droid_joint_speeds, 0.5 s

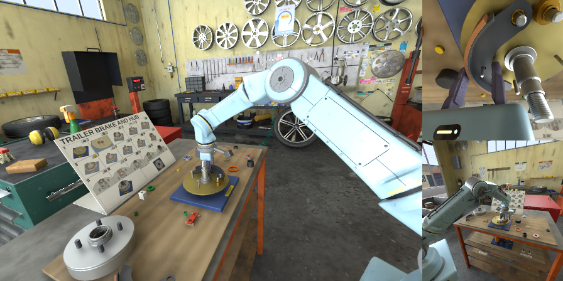R joints 11 51 22 73 -39 69 -42, 688 7 75, 0 0 -100, -59 81 0, 38. Torso joints 503. Base. Camera 137 382 451, 76 -55 -36, -61 -79 -8

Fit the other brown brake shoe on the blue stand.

[-0.01, -0.07, 0.00, -0.04, 0.00, 0.13, -0.05, 0.47, 0.000, 0.000, 0.000, 0.000]
